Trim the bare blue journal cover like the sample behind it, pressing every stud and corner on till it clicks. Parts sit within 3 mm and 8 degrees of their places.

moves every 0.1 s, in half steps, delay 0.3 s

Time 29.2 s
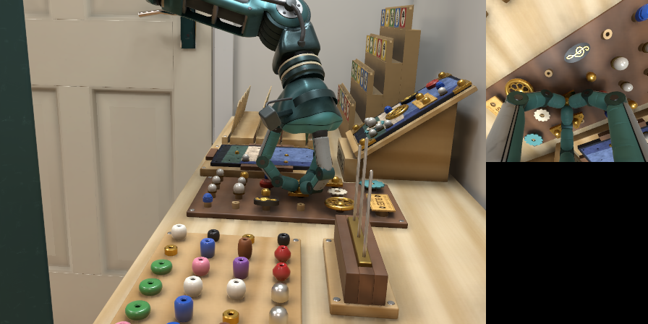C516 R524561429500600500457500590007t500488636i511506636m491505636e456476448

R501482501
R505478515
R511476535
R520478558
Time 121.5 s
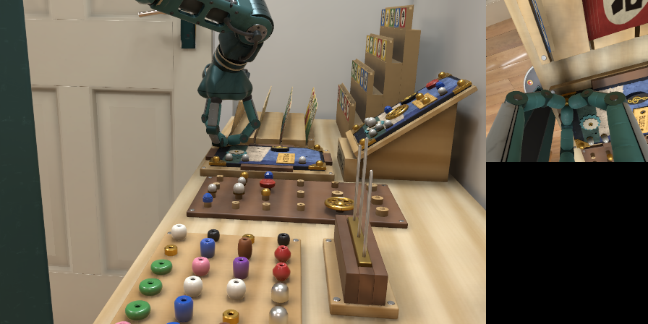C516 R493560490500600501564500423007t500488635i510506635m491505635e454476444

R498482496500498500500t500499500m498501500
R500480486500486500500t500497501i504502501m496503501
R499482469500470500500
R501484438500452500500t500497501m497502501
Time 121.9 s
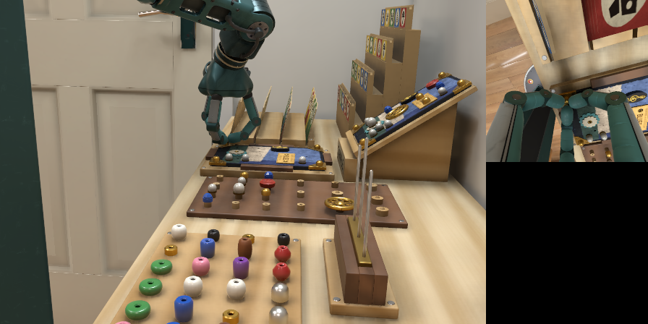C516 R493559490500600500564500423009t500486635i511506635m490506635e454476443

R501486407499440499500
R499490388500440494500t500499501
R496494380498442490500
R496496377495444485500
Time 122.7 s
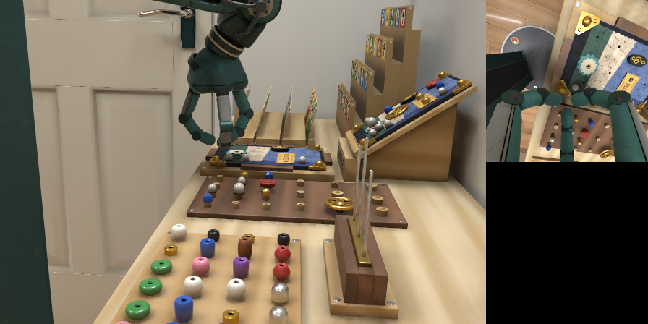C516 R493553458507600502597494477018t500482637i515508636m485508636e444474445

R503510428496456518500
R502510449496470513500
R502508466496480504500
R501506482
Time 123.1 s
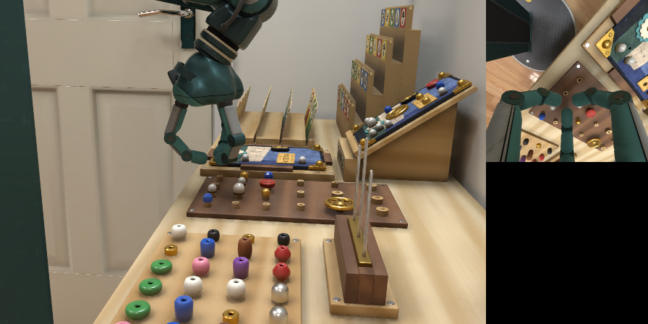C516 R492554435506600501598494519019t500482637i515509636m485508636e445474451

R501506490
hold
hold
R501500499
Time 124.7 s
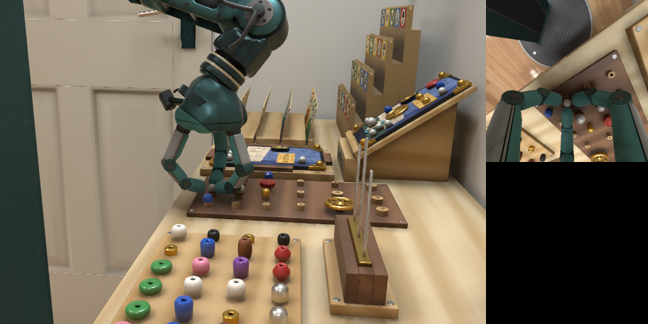C516 R492561426500600500594500535019t500482637i515509636m485508636e451475450

Rt500505500i496498500m504498500
Rt500505500i496498500
Rt500505500i496498500m504498500
Rt500505500i496497500m504498500
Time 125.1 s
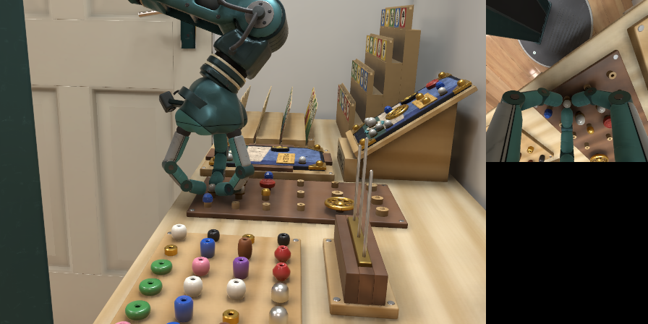C516 R492562426500600500593500535016t500484637i514508636m486508636e452475450

Rt500500499i499499499m501500499
Rt500501498i497498497m503498497
Rt500502497i496498496m504498496
hold
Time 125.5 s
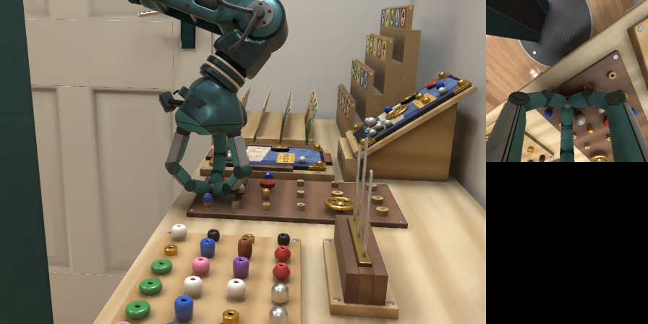C516 R492562426500600500594500535008t500489637i511506637m489506637e451475450

hold
R500494500
R500490500
R500486500
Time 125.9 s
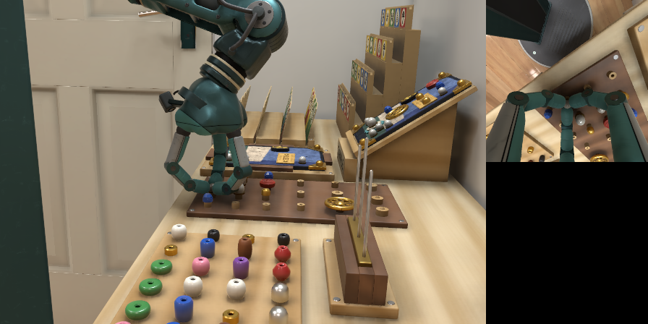C516 R492562426500600500594500535008t500488636i511506636m489506636e451475450

R500482503500502500500
R500480511501514501500
R503480525501528499500
R510482551500542489500
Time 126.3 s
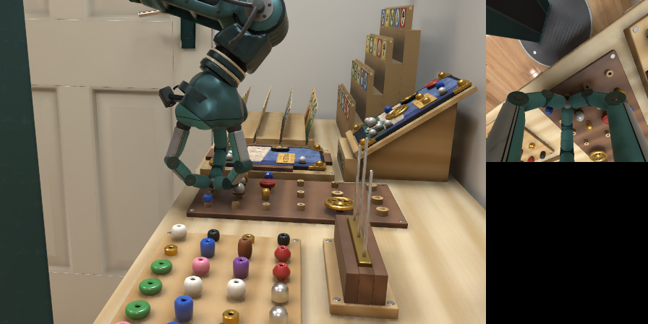C516 R492559426500600500594500535008t500488636i511506636m489506636e451475450

R513486573500550480500
R515490589504556484500
R515494597507560493500
R519498599509558505500
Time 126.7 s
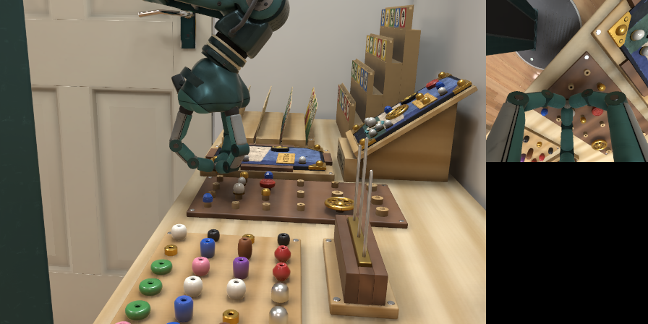C516 R494555434505600499599495512008t500488636i511506636m489506636e448475450

R522504596507556515500
R519508582506550517500
R514510563504542510500
R508510541503530503500
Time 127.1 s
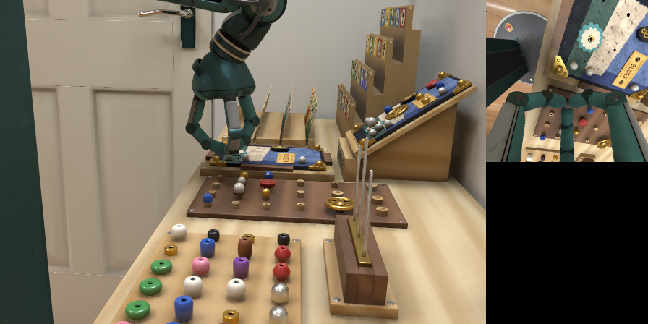C516 R497554454507600498595493471008t500488636i511506636m489506636e446475447

R503508525503520500500
R503506514
R503506508
hold
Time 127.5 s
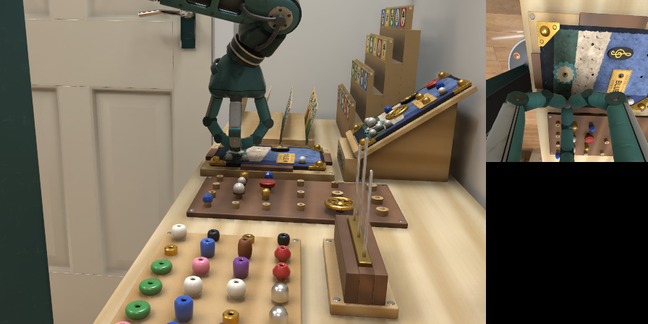C516 R499556466500600499584500446008t500488636i511506636m489506636e453475446

hold
hold
hold
hold
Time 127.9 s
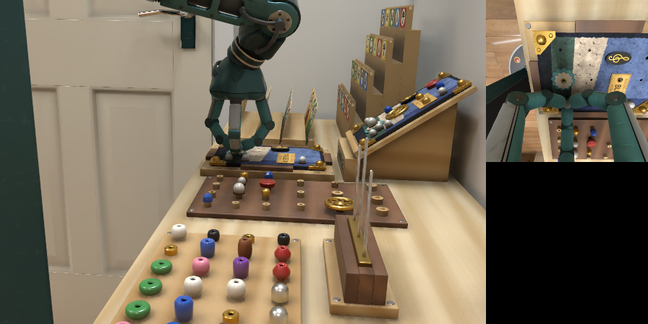C516 R500557468500600500583500444008t500488636i511506636m489506636e454476446

R500506500
R500512500
R500514500
R500510500
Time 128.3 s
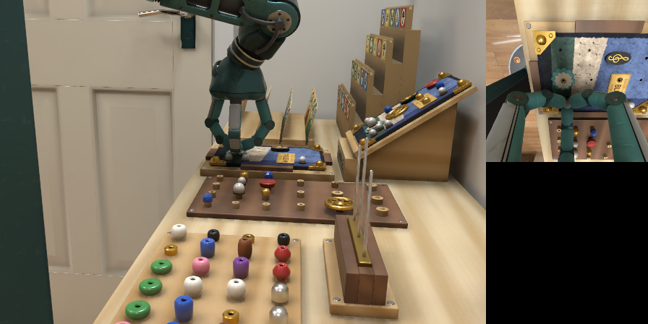C516 R500557468500600500583500444008t500488636i511506636m489506636e454476446

R500508500
R500506500
hold
hold
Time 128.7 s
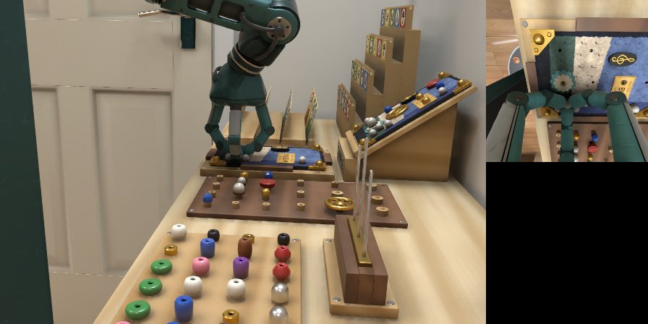C516 R500560468500600500583500444008t500488636i511506636m489506636e455476446

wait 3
R500502500t500506496i491495493m510494492
R500506500t500512492i483490486m517490485
R500508500t500517487i478487478m522487478
R497512500m522487478
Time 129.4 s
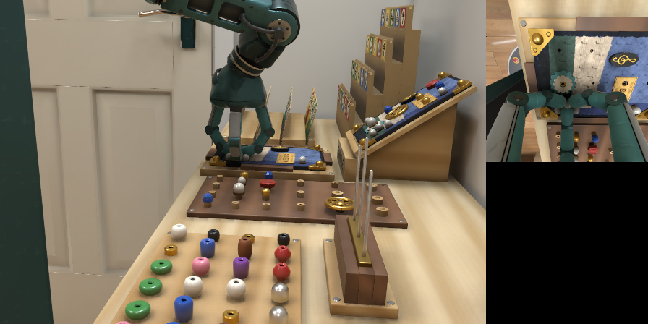C516 R500560468500600500583500444008t500488636i511506636m489506636e455476447

R497520500
R496524499i478487479
R496524499t500517486m522487479
hold
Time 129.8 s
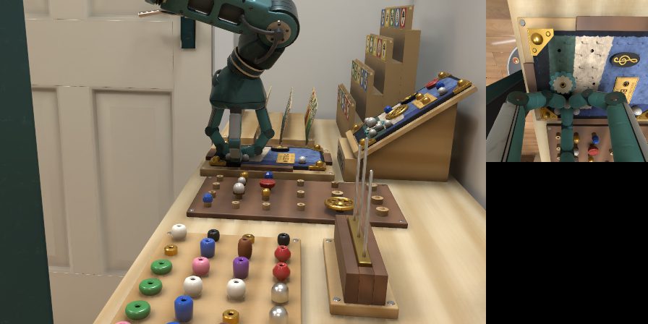C516 R500561468500600500583500444008t500488636i511506636m490506635e456476447

hold
R497508500t500509494i487493491m513493491
R499496501t500500501i499500500m501500500
R499494501t500499500i501500500m499500500
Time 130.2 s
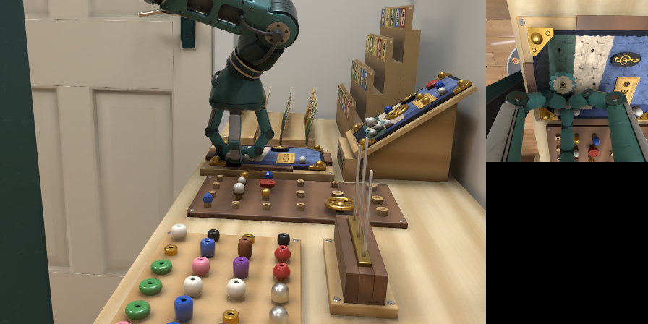C516 R500561468501600501583500444008t500488635i511506635m489506635e456476447

R500494500t500498500
R500488500t500498499i502501499m499501499
R499482499500502500500t500500499i500500499m501500500
R498480490500514500500t500497500i503502500m497502500
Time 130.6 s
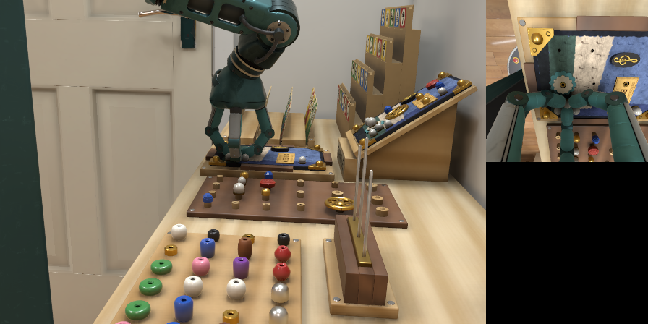C516 R500561468500600500583500444009t500488636i511506636m489506636e455476447

R497480477500530500500t500496501i503502501m496502501
R493480455500548500500
R489484434500558500500i502501501
R485486414500564500500
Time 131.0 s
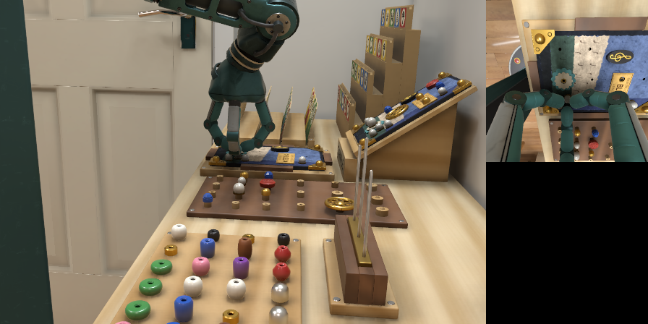C516 R499557467500600500580500440012t500486635i512507635m488507635e453475446

R485490403499564499500
R483496396497564500500
R482500394499564501500
R483502396499566501500
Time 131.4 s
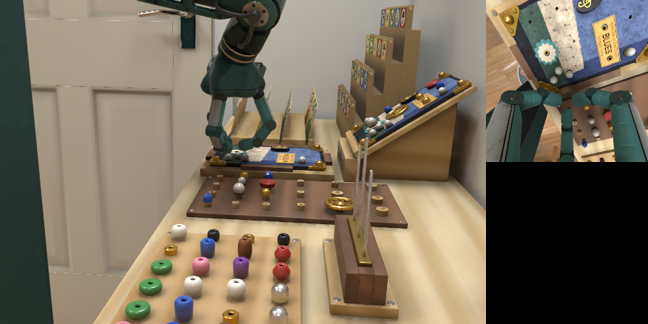C516 R497554454500600501550501414019t500482636i515509636m485509636e445474450

R485506403497564500500
R487508424497554500500
R490510444499544501500
R493510463499532501500
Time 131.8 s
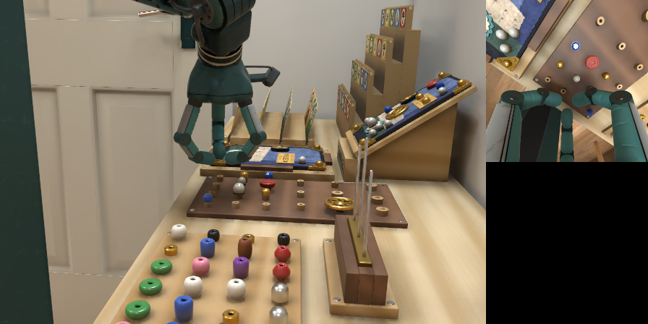C516 R494553432500600501504501400019t500482636i515509636m485509636e450475457

R497508477499520501500
R500506486497510500500
R500506492
hold
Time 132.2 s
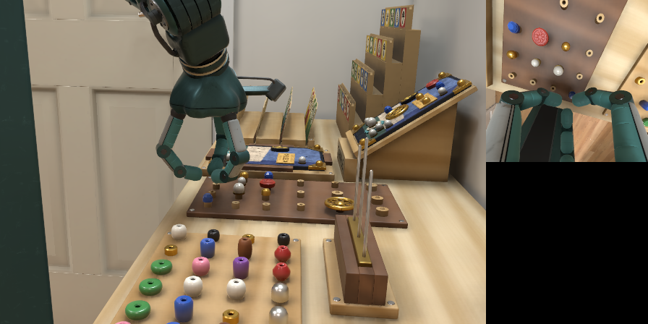C516 R491555419500600501471501404019t500482636i515509636m485509636e455475455

hold
hold
hold
hold
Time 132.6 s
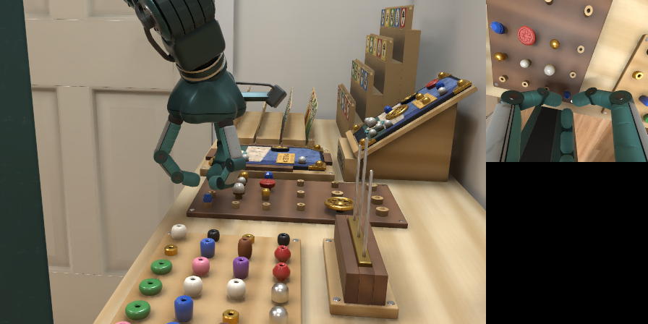C516 R491556417500600500466500406019t500482636i515509636m485509636e456475455

R500510500
R500520500
R500524500501500501500
R500520500
R500514500
R501508499
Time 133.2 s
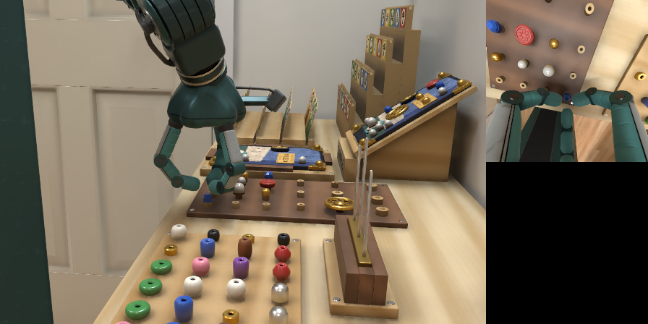C516 R491558417500600500466500406019t500482636i515509636m485509636e456475454

R501504499
hold
hold
Rt500503501i498499501m502499501
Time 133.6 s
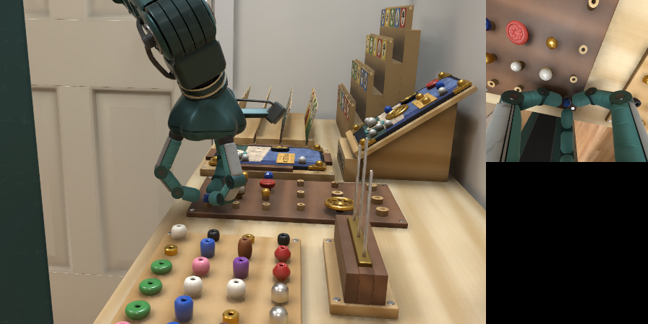C516 R491562417500600500466500406019t500482636i515509636m485509636e457476452

Rt500505501i496498501m504498501
Rt500505500
Rt500505500i495497500m505497500
Rt500500499i495497500m505497500
Rt500500499i499499499m501499499
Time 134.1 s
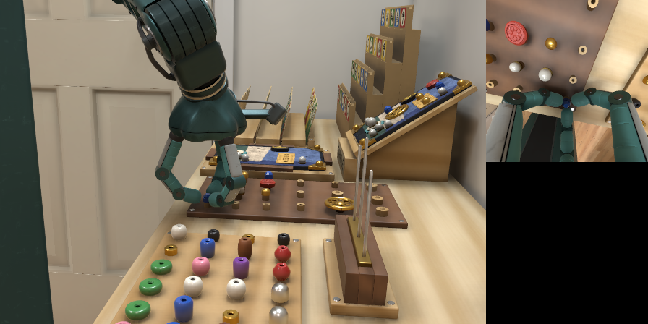C516 R491562417500600500466500406015t500485637i514508637m486508637e457476452

Rt500502498i497498497m503498497
hold
Ri498498498
hold
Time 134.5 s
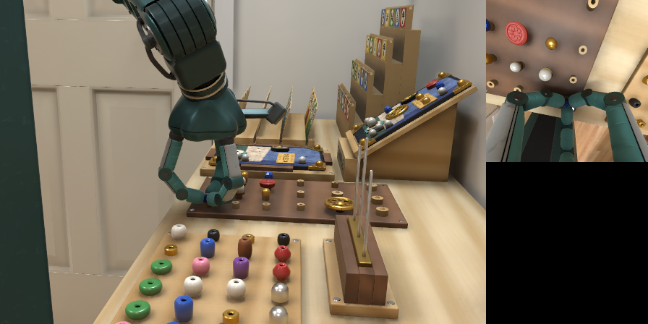C516 R491562417500600500466500406009t500486637i511506638m489506638e457476452

hold
R500496500
R500490500
R499486501
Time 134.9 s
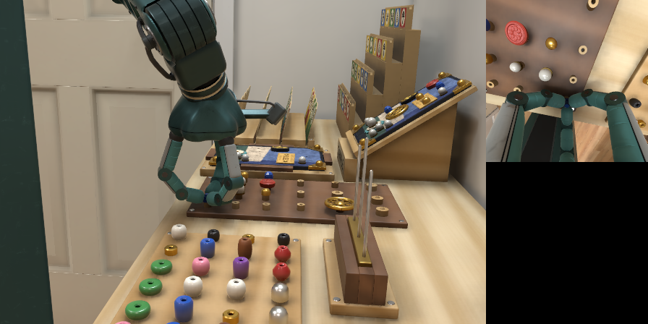C516 R491562417500600500466500406009t500487636i511506637m489506637e457476452

R503482503
R517474514
R533468529
R545468557
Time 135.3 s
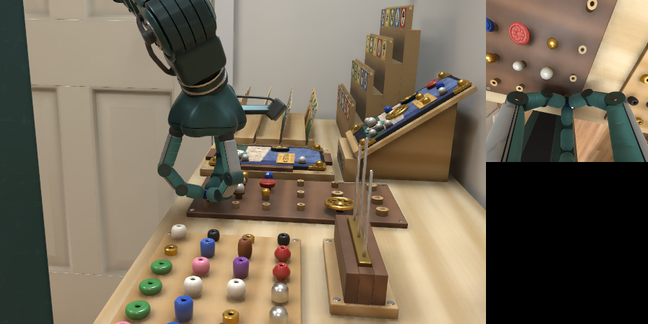C516 R491560417500600500466500406009t500487636i511506637m489506637e457475453

R547472581
R543480597
R538486602
R532492605
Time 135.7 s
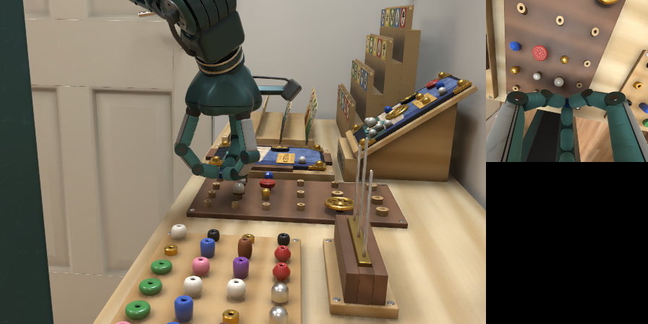C516 R498554423499600500466500406009t500487636i511506637m489506637e453475456

R528498604
R525502607
R524504608
R518510609
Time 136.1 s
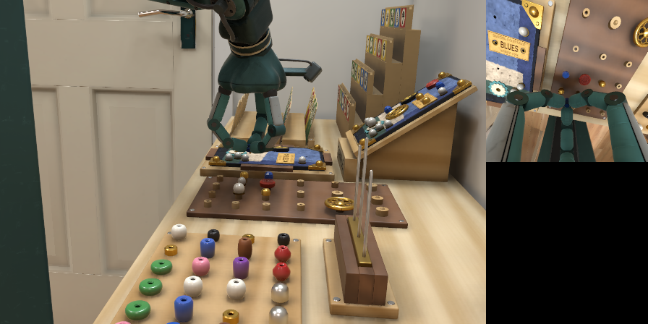C516 R506550445499600500467499406009t500487636i511506637m489506637e443474455

R512514606
R502520590
R496520574
R491520550
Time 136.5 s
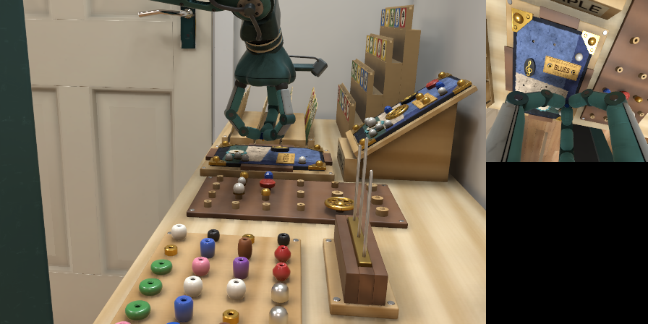C516 R511551468499600499467499406009t500487636i511506637m489506637e442474446

R491518533
R492512517
R495508509
hold
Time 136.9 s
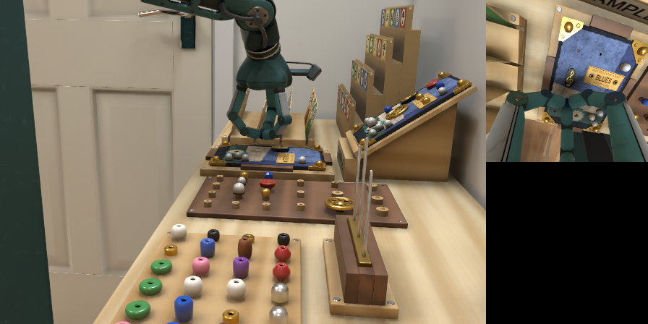C516 R510555484499600500466500406009t500487636i511506637m489506637e448475442

hold
hold
hold
hold
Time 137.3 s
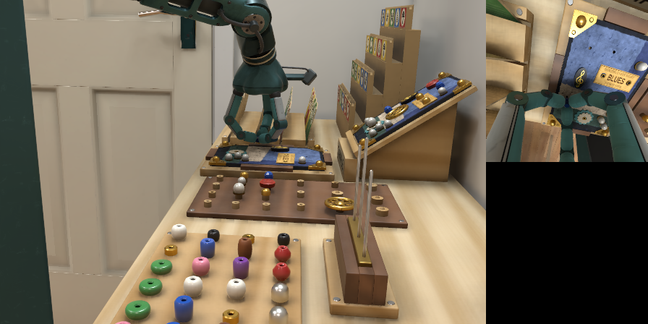C516 R509557486500600500466500406009t500487636i511506637m489506637e448475442

R499506499
R499510499
R500512500
R501510501
R501506501i498498498m502497498
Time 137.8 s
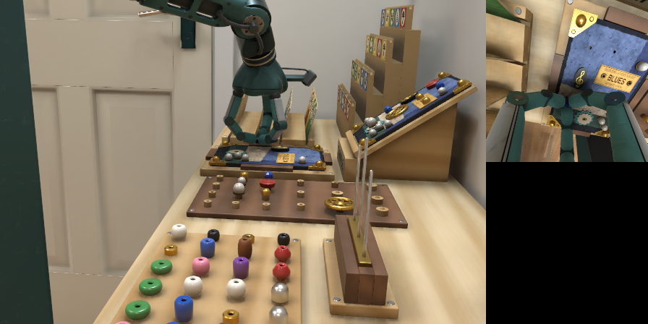C516 R509558486500600500466500406009t500487636i511506637m489506637e448475442

R500504500499500499500i498498498m502497498
R500504500i498498498m502497498
Ri498498498m502497498
Ri498498498m502497498
